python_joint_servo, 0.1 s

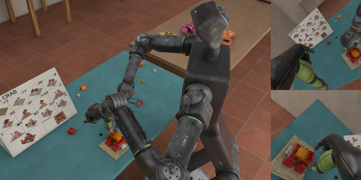R joints 79 12 -111 95 -128 36 -141, 411 109 102, 1 0 -100, 43 90 1, 26, tips 15 19 124, 15 75 126, 7 44 72, -10 40 63, -22 40 56. L joints 58 82 -43 128 84 -70 20, 401 288 335, 0 0 -100, -90 44 0, 72, tips 15 12 123, 15 -105 124, 6 -44 74, -10 -40 66, -22 -40 59. Torso joints 476. Base. Camera 105 981 1164, 17 -74 -65, -97 -25 4
right.servo_j([1.385, 0.202, -1.933, 1.664, -2.242, 0.633, -2.453])
right.gripper.move(0.026)
right.move_thumb(0.015, 0.019, 0.124)
right.move_index(0.015, 0.075, 0.126)
right.move_middle(0.007, 0.044, 0.072)
right.move_ring(-0.010, 0.040, 0.063)
right.move_little(-0.022, 0.040, 0.056)
left.servo_j([1.005, 1.429, -0.742, 2.231, 1.469, -1.215, 0.341])
left.gripper.move(0.072)
left.move_thumb(0.015, 0.012, 0.123)
left.move_index(0.015, -0.105, 0.124)
left.move_middle(0.006, -0.044, 0.074)
left.move_ring(-0.010, -0.040, 0.066)
left.move_little(-0.022, -0.040, 0.059)
torso.move(0.476)
base.move(0.000, 0.000, 0.000)

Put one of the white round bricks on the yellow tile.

right.servo_j([1.390, 0.202, -1.932, 1.665, -2.234, 0.633, -2.456])
right.gripper.move(0.025)
right.move_thumb(0.015, 0.019, 0.125)
right.move_middle(0.007, 0.044, 0.074)
right.move_ring(-0.010, 0.040, 0.065)
right.move_little(-0.022, 0.040, 0.059)
left.gripper.move(0.071)
left.move_middle(0.006, -0.044, 0.075)
left.move_little(-0.021, -0.040, 0.059)
